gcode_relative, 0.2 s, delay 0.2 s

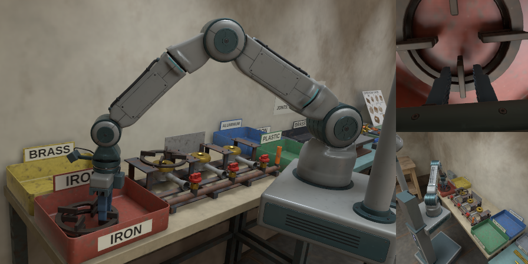R 533 361 16, 1 -1 -100, 44 -90 1, 30. Base. Camera -30 960 470, 44 -86 -26, -87 -48 9

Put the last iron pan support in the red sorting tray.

G91 G1 X-0.2 Y-13.2 Z39.4 A0.1 B0.2 C0.0 S29.5
